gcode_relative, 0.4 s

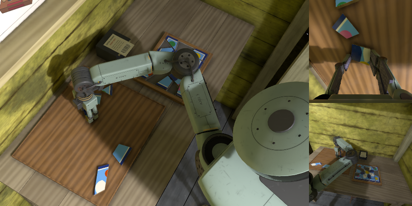R 732 150 30, 0 0 -100, -100 1 0, 51. Base. Camera 172 477 1267, 29 -39 -87, -70 -71 9

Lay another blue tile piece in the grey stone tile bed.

G91 G1 X-1.5 Y-11.0 Z22.2 A0.0 B0.0 C3.0 S46.3
